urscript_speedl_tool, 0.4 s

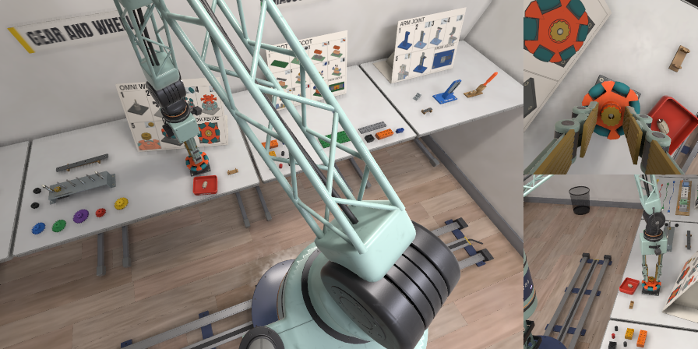R -283 829 577, 0 100 0, 58 0 -81, 40. Camera 919, 0 87 50, 100 0 0

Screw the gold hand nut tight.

speedl(in_tool([0.000, 0.000, 0.000, 0.00, -0.01, -1.54]), a=5)
rq_move(197)
